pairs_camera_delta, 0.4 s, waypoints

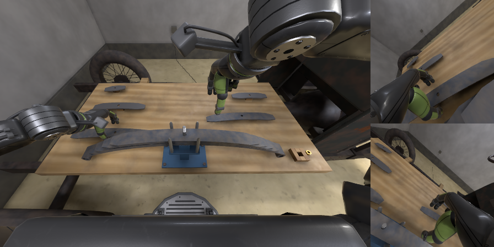R 83 -66 339, 0 62 78, -2 -78 62, 64, tips 15 7 124, 23 86 126, 6 86 125, -10 40 66, -21 39 59. L -298 24 499, 0 57 82, 0 82 -57, 64, tips 15 -7 124, 24 -87 125, 6 -87 125, -10 -40 66, -22 -39 59. Base. Head 0 52. Camera 467, 0 -61 -79

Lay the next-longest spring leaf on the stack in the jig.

R: position x=+117 y=-78 z=+28 rotation rx=+0.5 ry=+0.0 rz=+0.0 grip=-1 thumb thumb_x=+0 thumb_y=+0 thumb_z=+0 index index_x=+0 index_y=+0 index_z=+0 middle middle_x=+0 middle_y=+0 middle_z=+0 ring ring_x=+0 ring_y=+0 ring_z=+0 little little_x=+0 little_y=+0 little_z=+0 | L: position x=+0 y=+0 z=+0 grip=+1 thumb thumb_x=+0 thumb_y=+0 thumb_z=+0 index index_x=+0 index_y=+0 index_z=+0 middle middle_x=+0 middle_y=+0 middle_z=+0 ring ring_x=+0 ring_y=+0 ring_z=+0 little little_x=+1 little_y=+0 little_z=-1 | base forward=+0 left=+0 turn_left=+0.0
